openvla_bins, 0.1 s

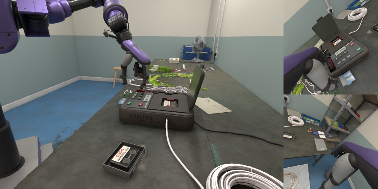R -552 -45 310, -1 94 35, 54 30 -79, 168, tips 26 -19 216, 37 182 218, 7 183 219, -22 184 213, -49 181 180. L -48 -67 919, -19 91 38, -96 -25 13, 49, tips 27 -30 218, 26 -134 220, 11 -76 129, -18 -71 116, -38 -68 104. Camera 379, 1 -94 -35

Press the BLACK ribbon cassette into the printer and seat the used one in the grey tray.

128 128 128 128 128 128 255 128 128 128 128 128 128 128 128 128 128 128 128 128 128 128 126 132 129 128 128 128 74 128 128 128 128 128 128 128 128 128 128 128 128 128 128 128
